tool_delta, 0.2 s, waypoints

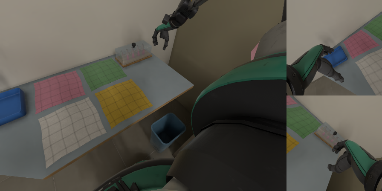R 107 330 633, 1 100 0, -64 0 77, 50, tips 15 14 124, 24 79 125, 6 79 125, -10 40 66, -22 39 59. L -497 210 204, 0 100 0, 58 0 -81, 96, tips 15 12 123, 21 -106 124, 4 -106 125, -13 -107 122, -28 -104 102. Base. Head -36 49. Camera 536, 3 78 62, 100 -4 0

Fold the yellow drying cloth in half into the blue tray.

R499504502501500500501t500500500i500500500r500500500l500500499 L501495502499500500500 B496502497
